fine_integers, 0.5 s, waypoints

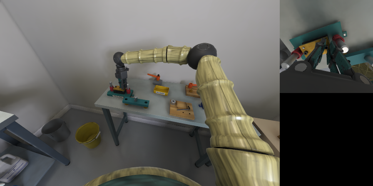R 806 63 942, 0 0 -100, -81 -58 0, 14. Camera 136 -9 1385, 78 -8 -62, -10 -99 0
80635,6280,94220,-27920,14400,7,1422

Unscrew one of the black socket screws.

80599,6281,94257,-25186,18773,23,801
